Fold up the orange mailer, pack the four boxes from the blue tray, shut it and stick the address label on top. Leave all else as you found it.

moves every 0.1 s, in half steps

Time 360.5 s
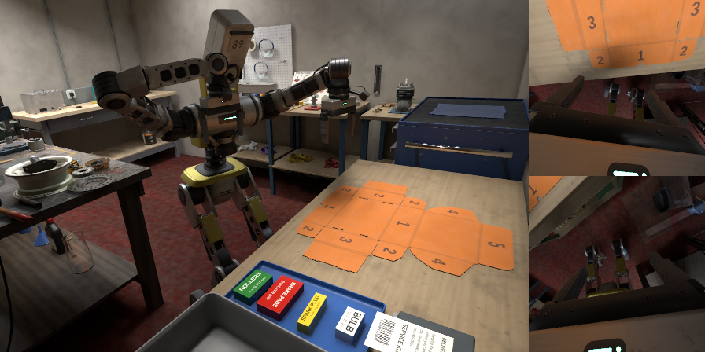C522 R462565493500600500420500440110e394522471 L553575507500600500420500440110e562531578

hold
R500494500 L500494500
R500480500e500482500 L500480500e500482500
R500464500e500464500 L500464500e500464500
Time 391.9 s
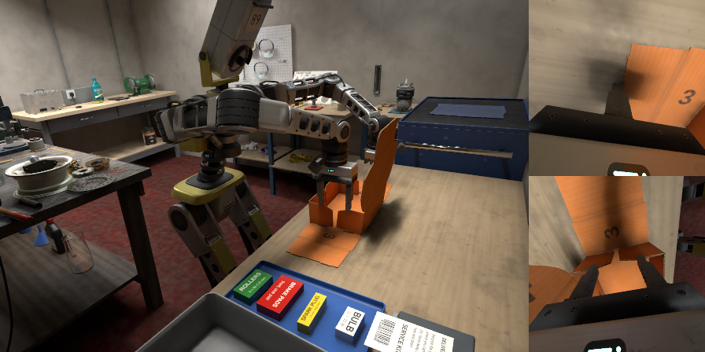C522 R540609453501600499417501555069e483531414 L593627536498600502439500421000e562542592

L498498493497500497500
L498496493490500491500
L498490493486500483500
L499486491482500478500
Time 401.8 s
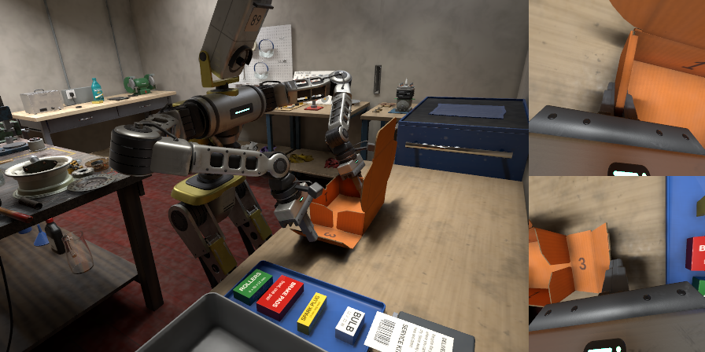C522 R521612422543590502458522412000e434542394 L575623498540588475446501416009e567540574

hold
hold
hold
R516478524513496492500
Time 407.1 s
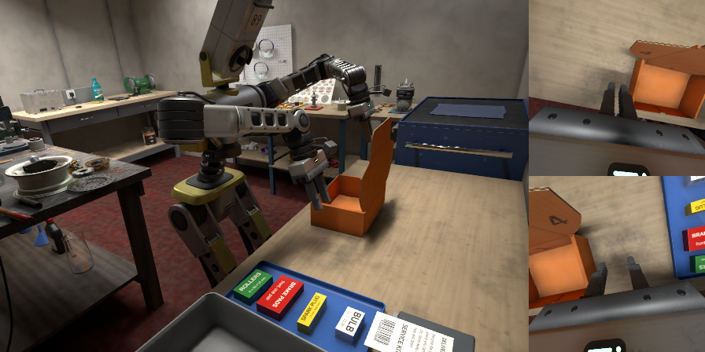C522 R526597431528594482444501417036e454531398 L582579516522597486446500416009e557524595

R424504428509504518500 L537408530513500519500e495464482
R423504430509504518515 L540404519511500518491
R423506430511502518500e413510490 L540402514512500516500
R421506430511502518516 L536410511510500514500
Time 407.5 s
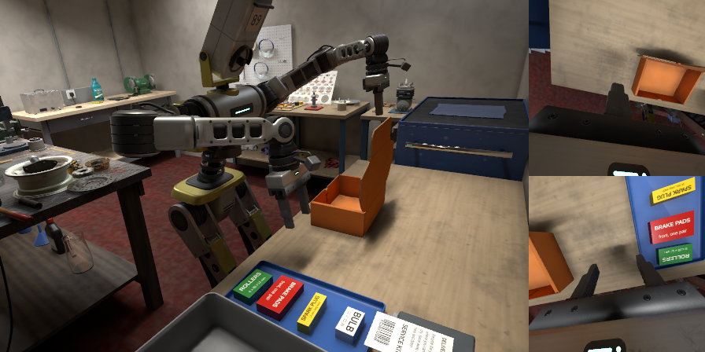C522 R511598418517598488443501418066e435534395 L590560521509599493446499416000e556516589

R423508430510504516500 L524444505506500508500
R423514432510504516511
R428530436508502515500 L502502501
R435546440507502513503
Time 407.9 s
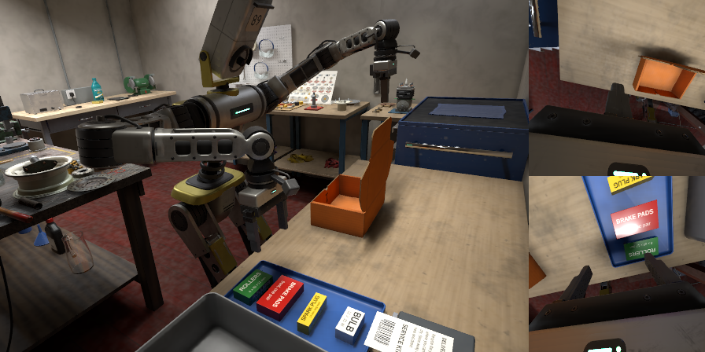C522 R493601402505600497441501419093e419539395 L594550522504600497445499416000e557514584

R447566448505502510500
R460574460
R476550478
R492516493
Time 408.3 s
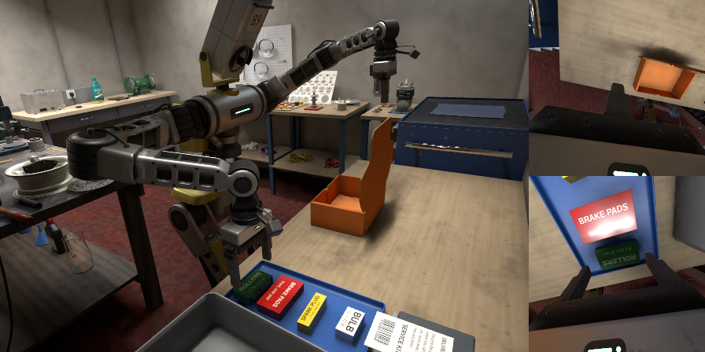C522 R483614393500600500440500420096e413544396 L594551522504600497446500416000e557514585

hold
R502500501 L500500500
R502504501
R501526498
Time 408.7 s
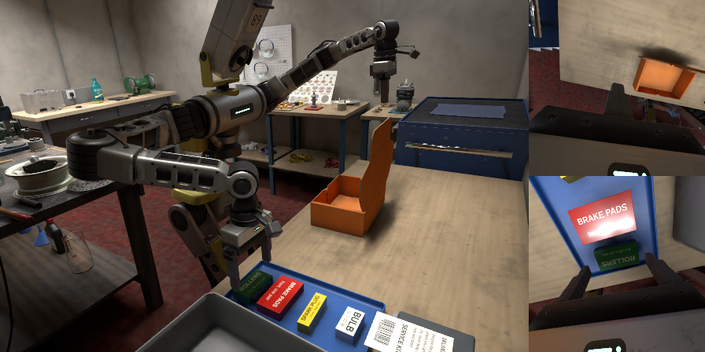C522 R483615393500600500440500420096e413544396 L594551522504600497446500416000e557514585

R501546496e518498497
R501548498e514502496
R503534499
R500522500
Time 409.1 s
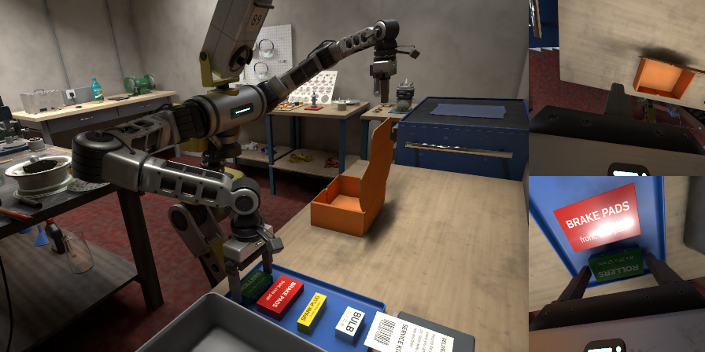C522 R484624393500600500440500420096e416545396 L594551522505600497446500416000e557514585

R500510500
hold
hold
R500498500500500500484
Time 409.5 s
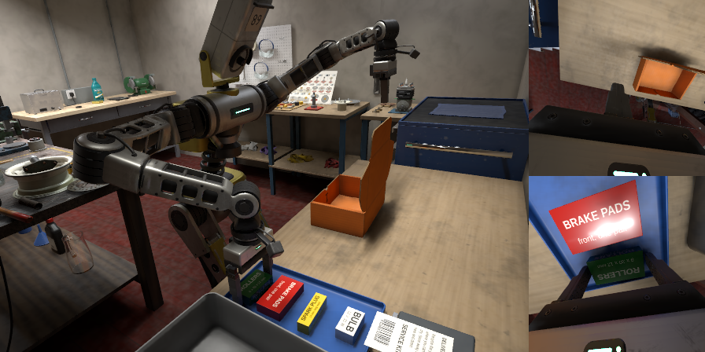C522 R484625393500600500440500420096e416545396 L594551522504600497446500416000e557514585

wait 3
R500500500500500500496
hold
hold
R506454506
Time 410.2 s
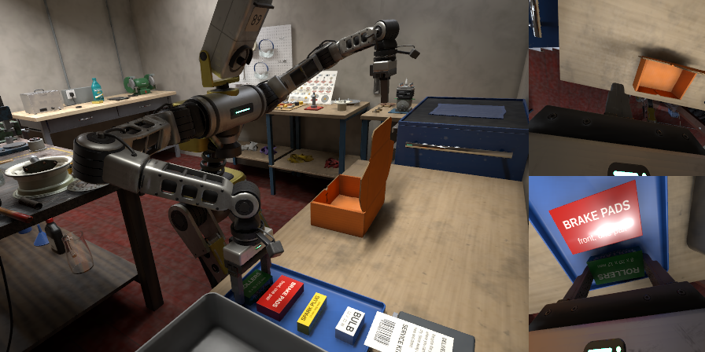C522 R483624393500600500440500420083e416545396 L594551522504600497446500416000e557514585

R512410516500498500500
R522396532
R531408547
R545426564501498503500e546464493
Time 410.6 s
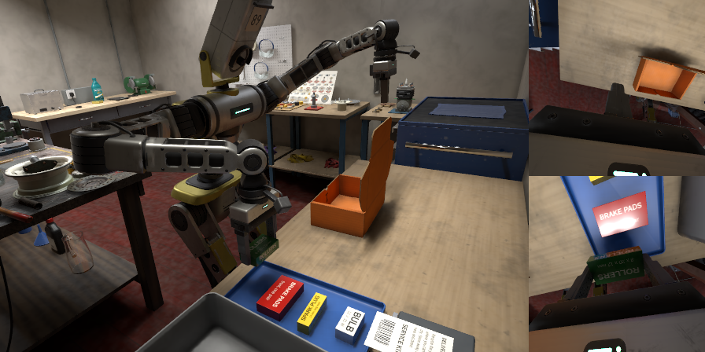C522 R488605399500600499441500419083e417541396 L594551522505600497446500416000e557514585

R553448577502496501500e563462494
R559470585500496500500
R563488589500496500500
R564496591
